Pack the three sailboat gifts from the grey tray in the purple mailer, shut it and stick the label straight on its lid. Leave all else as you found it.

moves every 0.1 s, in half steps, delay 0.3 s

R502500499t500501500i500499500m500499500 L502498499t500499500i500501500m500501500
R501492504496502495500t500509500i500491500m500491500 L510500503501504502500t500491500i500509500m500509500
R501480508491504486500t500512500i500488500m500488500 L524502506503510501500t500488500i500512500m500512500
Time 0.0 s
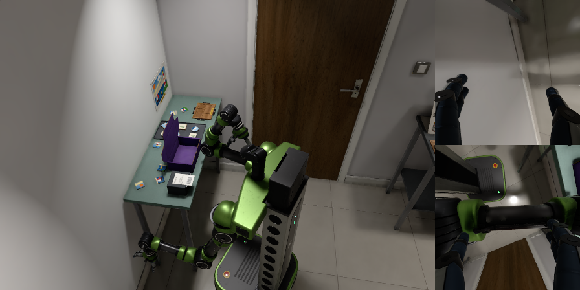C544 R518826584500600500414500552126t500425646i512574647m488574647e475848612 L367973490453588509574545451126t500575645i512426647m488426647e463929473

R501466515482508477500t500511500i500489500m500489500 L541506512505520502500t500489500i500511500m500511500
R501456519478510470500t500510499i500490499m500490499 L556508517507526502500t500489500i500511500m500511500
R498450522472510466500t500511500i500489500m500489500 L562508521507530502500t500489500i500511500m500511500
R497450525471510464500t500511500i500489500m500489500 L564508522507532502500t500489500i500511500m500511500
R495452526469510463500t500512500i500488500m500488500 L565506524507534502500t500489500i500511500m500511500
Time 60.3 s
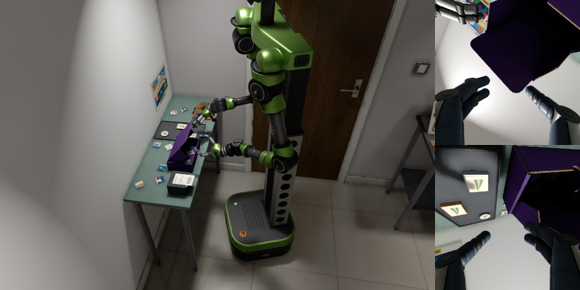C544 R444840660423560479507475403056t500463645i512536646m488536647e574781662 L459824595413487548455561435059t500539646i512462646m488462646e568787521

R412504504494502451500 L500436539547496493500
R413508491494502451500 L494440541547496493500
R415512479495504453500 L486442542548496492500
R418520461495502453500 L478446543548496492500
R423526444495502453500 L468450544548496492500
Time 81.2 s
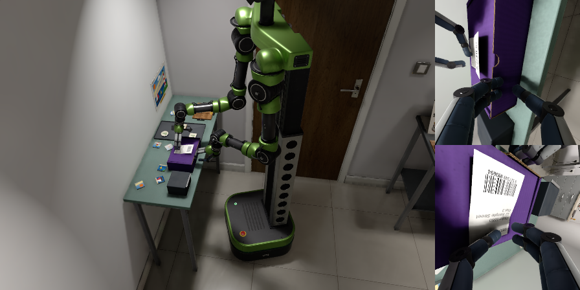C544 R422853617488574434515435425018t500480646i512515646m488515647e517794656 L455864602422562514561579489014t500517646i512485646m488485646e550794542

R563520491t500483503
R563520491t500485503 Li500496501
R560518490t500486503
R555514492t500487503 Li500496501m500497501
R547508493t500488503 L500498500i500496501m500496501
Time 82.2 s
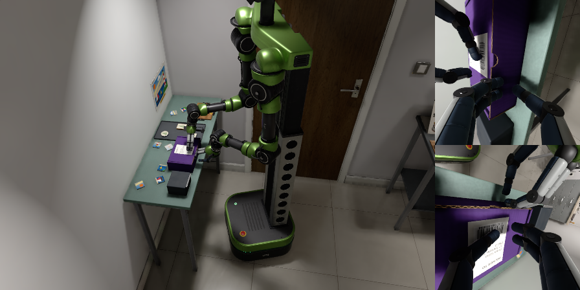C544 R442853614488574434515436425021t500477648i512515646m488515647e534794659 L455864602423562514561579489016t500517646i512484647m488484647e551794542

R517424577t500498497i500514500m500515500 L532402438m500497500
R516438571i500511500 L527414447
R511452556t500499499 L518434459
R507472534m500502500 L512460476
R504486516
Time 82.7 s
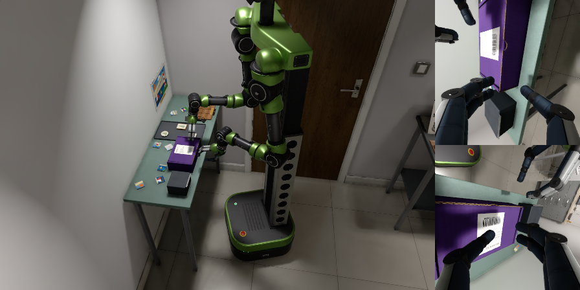C544 R445838623488574434514435425038t500470647i512524647m488524647e539794659 L464850593423562514561579489043t500531646i512470647m488470647e562791533

hold
hold
hold
hold
hold
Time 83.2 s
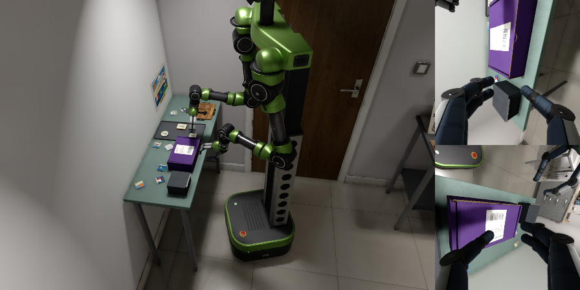C544 R446832631488574434514435425044t500469646i512530647m488530647e540793658 L467842588423562514561579489044t500531646i512470647m488470647e568789530

R500502500 L504500500
hold
hold
R503500501 L502500499
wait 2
R480512486
R452526471
R423540455
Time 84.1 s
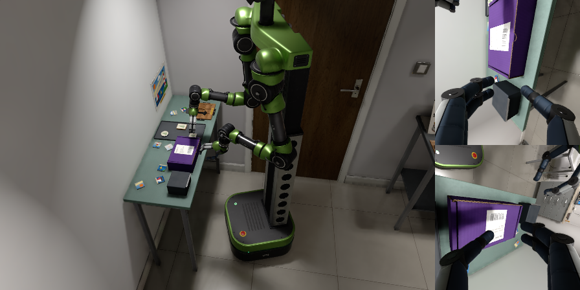C544 R446832631489574434514435425044t500469646i512530647m488530647e540793658 L467842588423562514561579489044t500531646i512470647m488470647e568789529

R406550446
R401556442
R405558442
R431556454
R459554466
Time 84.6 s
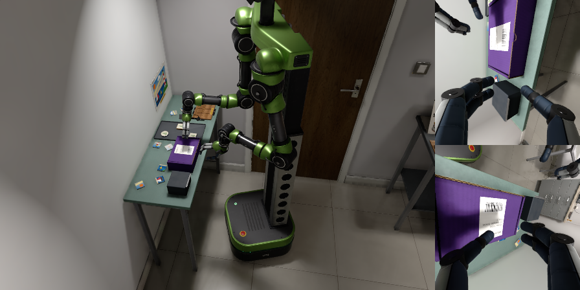C544 R433839624489574434514435425044t500469646i512530647m488530647e529794658 L467842588423562514561579489044t500531646i512470647m488470647e568789529

R487546482
R499536492
R502520499
hold
hold
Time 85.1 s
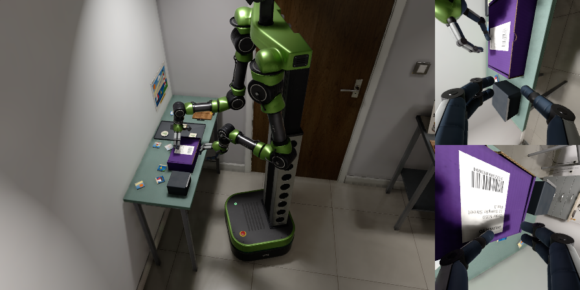C544 R421850615489574434514435425044t500469646i512530647m488530647e515794655 L467842587423562514561579489044t500531646i512470647m488470647e568789529

Rt500494501
Rt500493501
R504502499t500492501
R504482499t500491502
R506458504t500490502
R512434525
R519420549t500499500
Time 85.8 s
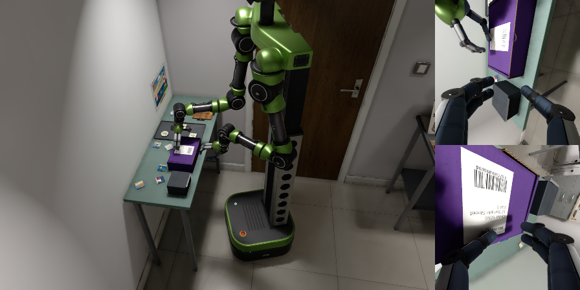C544 R421852615488574434514436425040t500473644i512530647m488530647e515794655 L467842588423562514561579489044t500531646i512470647m488470647e568789530

R527418569t500504499
R529424577
R527436569
R518452553
R512470532t500501500
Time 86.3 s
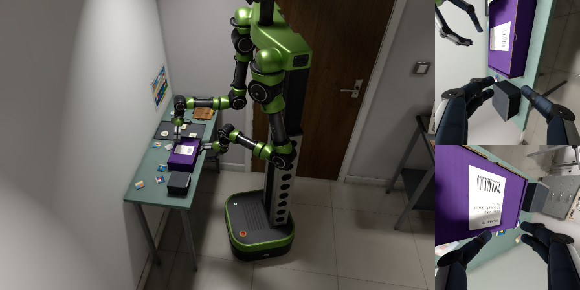C544 R423840622488574434514436425047t500466646i512530647m488530647e518794656 L467842587423562514561579489044t500531646i512470647m488470647e568789529

hold
hold
hold
hold
hold
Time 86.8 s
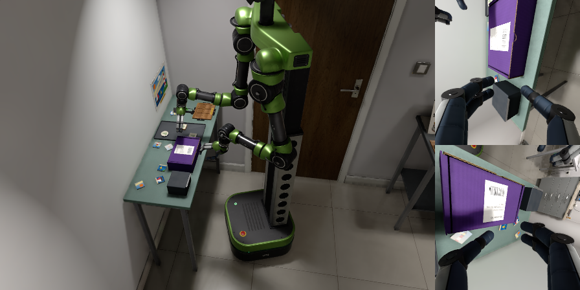C544 R427830632488574434514435425044t500469645i512530647m488530647e521794657 L467842588423562514561579489044t500531646i512470647m488470647e568789530

hold
hold
hold
hold
hold
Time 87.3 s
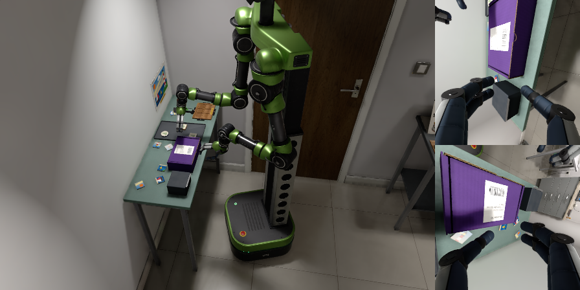C544 R427830632489574434514435425044t500469645i512530647m488530647e520794657 L467842588423562514561579489044t500531646i512470647m488470647e568789530

hold
hold
hold
hold
hold
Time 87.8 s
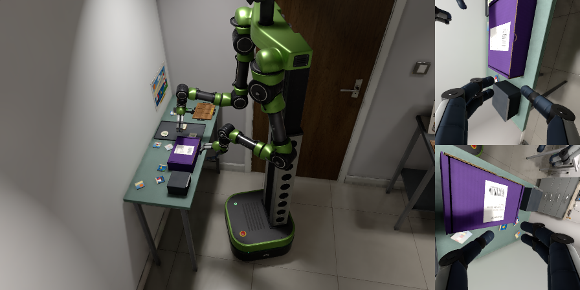C544 R427830632489574434514435425044t500469645i512530647m488530647e520794657 L467842588423562514561579489044t500531646i512470647m488470647e568789530

done
